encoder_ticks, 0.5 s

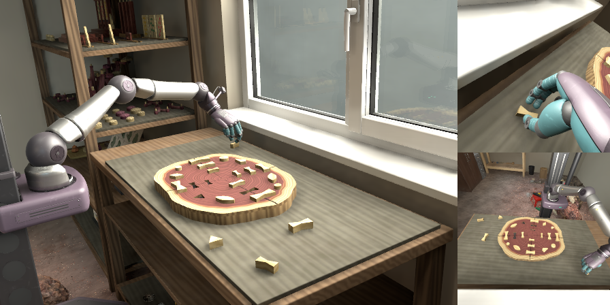R joints -25 69 -23 34 -18 66 100, 791 131 51, 23 8 -97, 33 -94 0, 18, tips 15 31 124, 24 64 125, 6 64 125, -10 40 66, -21 39 60. Torso joints 516. Base. Camera -97 -1412 582, 46 83 -31, 86 -50 -6
1759,2832,1791,2440,1849,2798,3188,18,15,31,124,24,64,125,6,64,125,-10,40,66,-21,39,60,516,0,0,2048

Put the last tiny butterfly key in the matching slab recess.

1758,2847,1790,2447,1848,2780,3200,3,15,37,124,24,54,125,6,55,125,-10,40,67,-21,39,60,516,0,0,2048
